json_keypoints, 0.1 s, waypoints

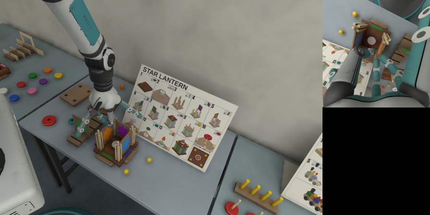R 417 130 158, -2 -13 -99, 13 98 -13, 16, tips 0 -16 147, 113 -37 129, 9 13 147, -9 13 147, -112 -36 129. Base. Camera 214 -346 755, 50 51 -70, 80 -59 13
{"arm": {"points": [419.9, 145.4, 276.8, 414.9, 111.7, 160.3, 419.6, 147.3, 155.5], "thumb": [0.0, -15.8, 146.9], "index": [113.1, -36.6, 128.8], "middle": [9.3, 13.3, 147.1], "ring": [-9.2, 13.4, 146.9], "little": [-112.4, -36.3, 129.4]}, "base": [0.0, 0.0, 0.000]}

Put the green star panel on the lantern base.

{"arm": {"points": [395.3, 183.8, 277.5, 389.8, 146.5, 162.1, 408.1, 177.9, 157.0], "thumb": [0.0, -15.9, 146.9], "index": [113.0, -36.5, 129.3], "middle": [9.2, 13.2, 147.1], "ring": [-9.1, 13.4, 146.9], "little": [-113.0, -36.2, 128.7]}}
